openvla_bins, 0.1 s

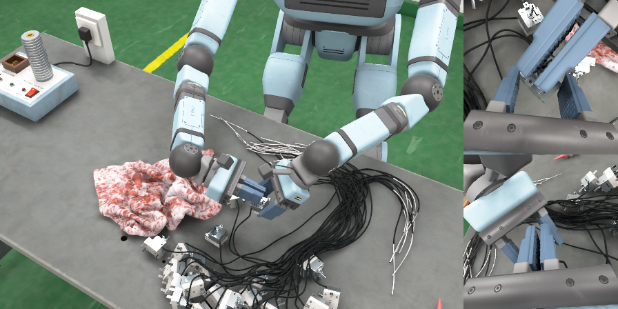R 57 87 1203, 90 43 -1, -37 76 -54, 5. L 75 109 1241, -66 59 47, -19 -74 65, 53. Camera 1041, -4 -71 -70

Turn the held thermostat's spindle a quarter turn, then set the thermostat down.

127 128 128 130 131 130 0 128 128 128 129 128 127 117
